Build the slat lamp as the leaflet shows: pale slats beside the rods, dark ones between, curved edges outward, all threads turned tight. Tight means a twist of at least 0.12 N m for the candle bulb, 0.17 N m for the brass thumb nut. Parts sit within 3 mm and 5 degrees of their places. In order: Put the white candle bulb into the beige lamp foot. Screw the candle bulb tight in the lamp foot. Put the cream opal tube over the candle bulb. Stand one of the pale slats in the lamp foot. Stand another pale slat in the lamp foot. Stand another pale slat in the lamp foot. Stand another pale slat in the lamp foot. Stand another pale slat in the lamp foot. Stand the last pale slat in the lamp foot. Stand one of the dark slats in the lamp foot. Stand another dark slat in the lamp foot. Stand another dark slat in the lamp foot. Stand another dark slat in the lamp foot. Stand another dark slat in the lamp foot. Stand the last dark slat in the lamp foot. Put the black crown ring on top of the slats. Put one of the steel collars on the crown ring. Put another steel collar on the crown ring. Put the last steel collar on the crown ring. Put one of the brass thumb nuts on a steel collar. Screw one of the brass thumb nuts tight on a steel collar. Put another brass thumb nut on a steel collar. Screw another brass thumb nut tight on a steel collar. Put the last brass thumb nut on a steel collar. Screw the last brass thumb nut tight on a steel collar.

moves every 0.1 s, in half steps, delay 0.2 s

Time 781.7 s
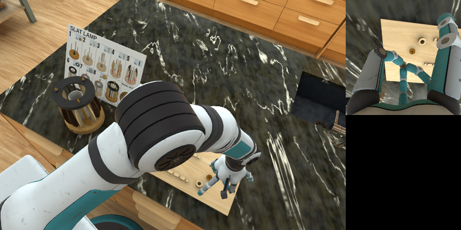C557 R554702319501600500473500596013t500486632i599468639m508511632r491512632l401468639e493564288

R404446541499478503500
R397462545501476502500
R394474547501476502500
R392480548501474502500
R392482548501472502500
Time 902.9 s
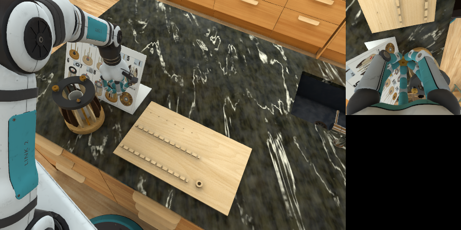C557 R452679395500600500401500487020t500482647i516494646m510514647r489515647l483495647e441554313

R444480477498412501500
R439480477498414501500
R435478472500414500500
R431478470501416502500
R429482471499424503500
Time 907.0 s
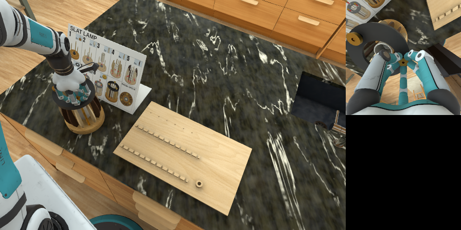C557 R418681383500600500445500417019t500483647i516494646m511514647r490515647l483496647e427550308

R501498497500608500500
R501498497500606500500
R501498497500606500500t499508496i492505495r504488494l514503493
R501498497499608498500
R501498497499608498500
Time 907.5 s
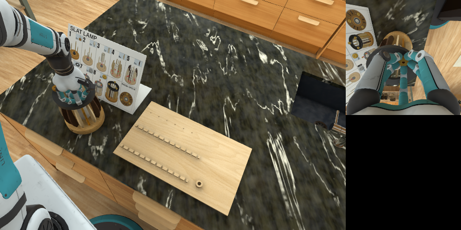C557 R418681383499600500400499501019t500483647i517494646m511514647r490515647l484495647e427550308

R501498497500606500500
R501498497502606499500
R501498497502608499500
R501498497500608500500
R501498497501606502500
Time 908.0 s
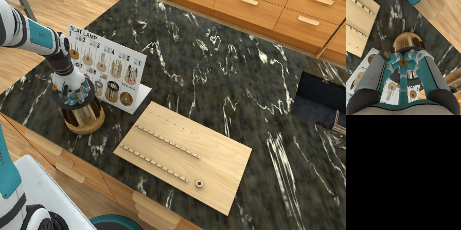C557 R418681383500600500447500585019t500482647i517494646m511513647r490515647l484495647e427550308

R501498497500606500500
R501498497500608500500t499508496i492506495m492492494l514503492
R501498497500608500500
R501498497502606499500
R501498497502606499500
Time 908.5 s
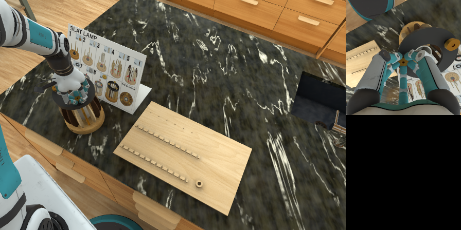C557 R418681383500600500542500591020t500482647i517495646m510514647r490515647l484495647e427550308

R501498497500608500500
R501498497501608502500
R501498497500606500500
R501498497500606500500
R501498497502608499500
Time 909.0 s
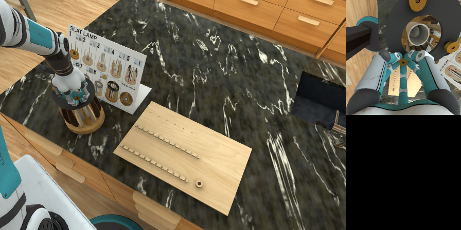C557 R418681383500600500599500514020t500482647i517495646m510514647r489514647l484494647e427550308

R501498497502608499500
R501498497500606500500t499508496i492504496m494492495r505490494l512504493
R501498497500606500500t500503499i497502499m497496498r502495498l506502498
R501498497502606499500t500499500i501500500m501500500r499500500l500499500
R501498497502580499500l500499500
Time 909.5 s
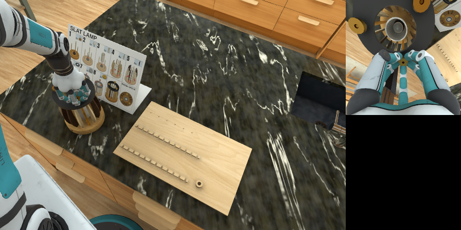C557 R418681384500600499573499431020t500482647i517495646m510514647r489515647l484494647e427550308

R501500497500538500500t500499500m500501500r500500499l500499500
Ri501500499m500501499r500500499l500499499
Rt500498500i502500500m501502500r499501500l499499500
R500498496t500496500i505499500m502504500r497503500l496498499
Ri504499500m502503500r497503500
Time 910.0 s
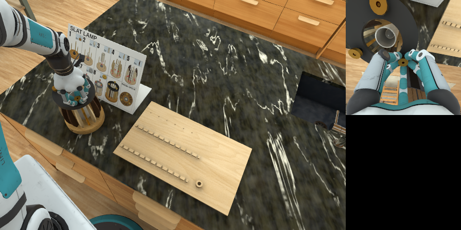C557 R418681384500600499534499406024t500480647i518494646m511516647r488517647l481494648e427550309

Ri502499500
Rr500501500l498500500
R501498497500472500500
R500498496500430500500l500501500
R500498496500402500500
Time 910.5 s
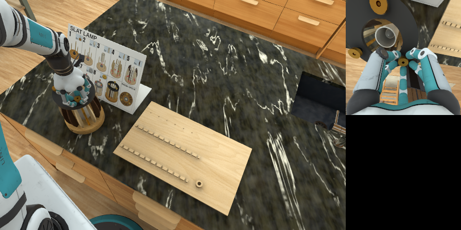C557 R418681383500600499542499409031t500477647i522493646m513519647r486519647l478492647e427550308

R500498496500394500500i500500501r500499500
R500498496500394500500
R500498496500394500500
R499496498501392502500
R499496498501392502500
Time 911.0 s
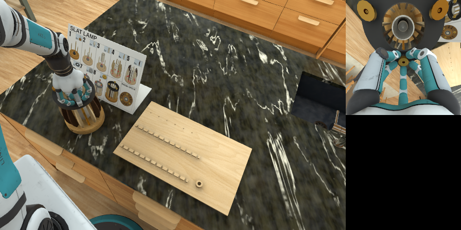C557 R418681383501600500596499472030t500477647i522493647m513519647r486519647l478493647e427550308

R501498497500394500500
R501498497500394500500
R501498497500394500500
R501498497500394500500
R501498497500394500500
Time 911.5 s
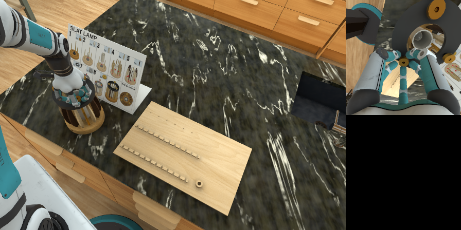C557 R418681383500600501569500572030t500477647i522493647m513519647r486518647l478493647e427550308

R501498497500394500500
R500498496500394500500
R500498496500392500500
R501498497500392500500
R501498497500394500500
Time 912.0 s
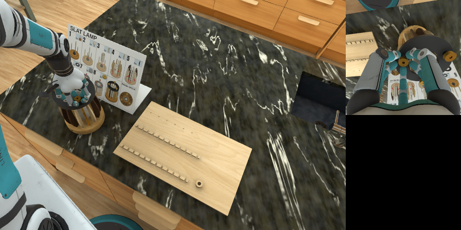C557 R418681383500600500487499599030t500477647i522493647m513519647r486518647l478493647e427550308

R501498497500394500500
R501498497500394500500
R501498497500394500500
R500498496500394500500
R500498496500394500500
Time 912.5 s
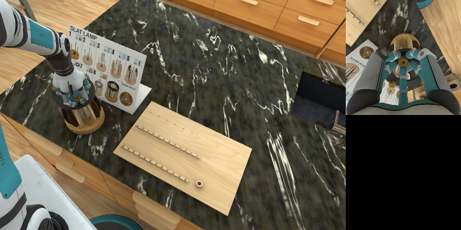C557 R418681383499600500410499543030t500477647i522493647m513519647r486518647l478493647e427550308

R500498496500392500500
R499498498500392500500
R499498498500394500500
R500498496500394500500
R500498496500394500500t500504500i497501500m498497500r502497500l503501500
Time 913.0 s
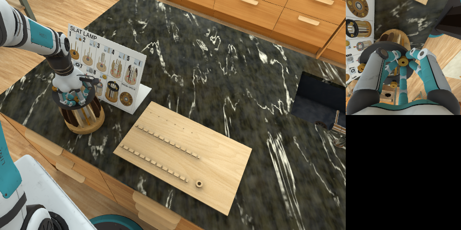C557 R418681383500600499415499447030t500477647i522493647m513519647r486518647l478493647e427550308

R500498496500394500500t500506500i494502500m497496500r504496500l505502500
R501498497500406500500t500506500m497495500r504496500l505502500
R501498497501446502500t500502500i494502500m497495500r504495500l506502500
Rt500500499i498500499m500499499r504495499l504501499
R500498496500498500500t500505498i495501498m497496498r503496498l504501498
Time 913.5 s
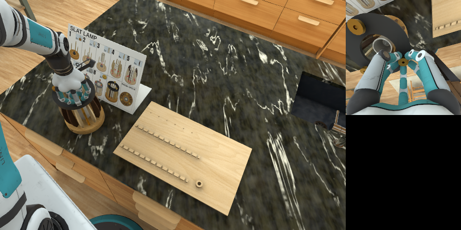C557 R418681383500600499491499400022t500481648i518495648m511516648r489515647l482494647e427550308

Rt500509496i491502495m495492495r505493495l508503495
Ri489503494l509504495
R501498497502514499500i490503495l507504496
R500496496502554499500t500507497i491502495
R500496496500590500500
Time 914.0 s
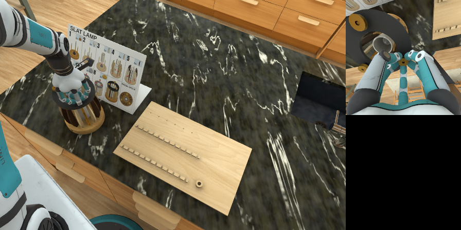C557 R418681383500600499491499400020t500482647i517495647m510515647r490514647l483494647e427550309

R500498496500604500500i490503495m495492495l508503495
R500498496500606500500t500509495i489504494m494491494r505492494l510503494
R500496496500606500500i488504494m493490494r506491494
R500496496500608500500
R500496496502608499500l510504495
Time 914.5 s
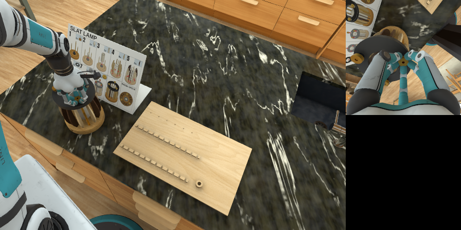C557 R418681383500600499414499449019t500482647i517495647m510515647r490514646l483494646e427550308

R500496496502606499500
R500496496500606500500
R500496496500608500500
R500496496500608500500
R500496496501606502500
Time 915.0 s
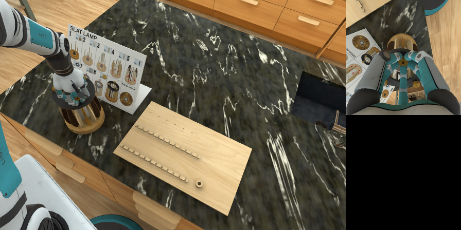C557 R418681383500600500411500545019t500482647i516495647m510515647r490514646l483494647e427550308

R500496496501606502500
R500496496500608500500
R500496496500608500500m495489494r506490494l511504494
R500496496500606500500
R500496496500606500500
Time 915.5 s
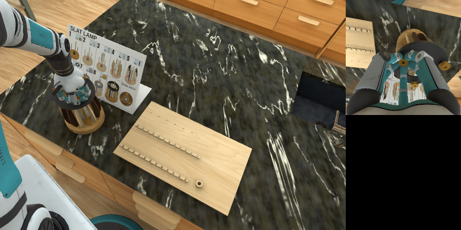C557 R418681383499600500489500599019t500482647i516495647m510515647r490514647l483495647e427550308

R500496496500608500500
R500496496500608500500
R500496496500608500500
R500496496500606500500
R500496496502606499500
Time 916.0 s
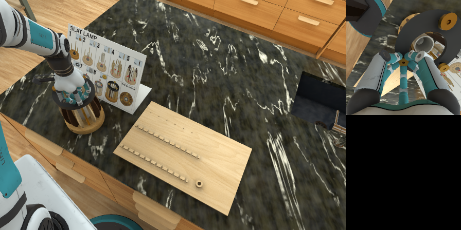C557 R418681383500600500578500563019t500482647i517495647m511515647r491514647l483495646e427550308

R500496496502608499500
R498496496500608500500
R501496497500606500500
R501496497500606500500
R501496497500608500500t500507497i490503495m495492495r504492496l508503496
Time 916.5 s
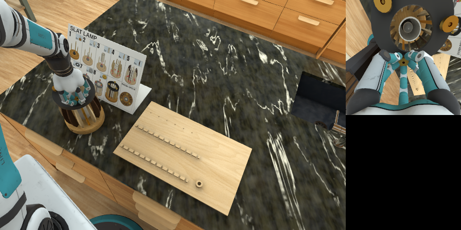C557 R418681383500600500595500469019t500482647i517495647m511515647r491514646l484495646e427550308

R501496497500608500500t500503499i496501498m498497498r501497498l503501498
R500496496500604500500t500500499i501500500m500501500r500501500l499500500
R500496496500570500500t500500499r500501500
R501498497500528500500t500499500i501500500m501501500r500501500
R501498497r499501500l499500500
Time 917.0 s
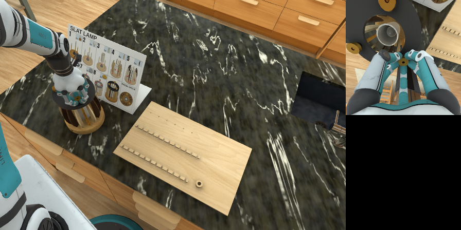C557 R418681383500600499536499407022t500481647i518494648m512516647r490515647l482494647e427550308

Rt500498500i502500500m502502500r498502500l498499500
Rt500496500i504499500m502503500r497503500l496498500
hold
Rl498499500
R500498496500498500500t500500499i501499500
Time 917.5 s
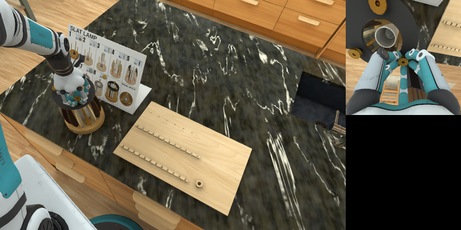C557 R418681383500600499533499406029t500477647i521493648m513518647r488518647l479493647e427550308

R500498496500466500500i500500499
R500498496500422500500
R499498498500398500500
R501498497500394500500
R501498497500394500500
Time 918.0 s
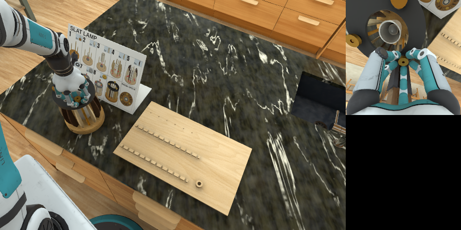C557 R418681383500600499566499425031t500477646i522493647m514519647r487519647l478493647e427550308

R501498497501394502500
R501496497501394502500
R500496496500394500500
R500498496500392500500
R501498497500392500500
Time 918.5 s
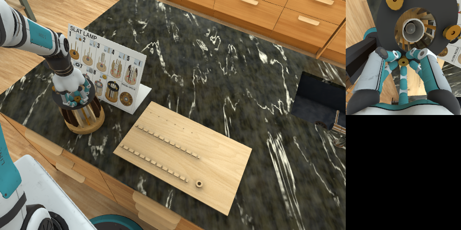C557 R418681383500600500597500523031t500477646i522493647m514519647r487519647l478493647e427550308

R501498497500394500500
R501498497500394500500
R501498497500394500500
R501498497500394500500
R499498498500392500500
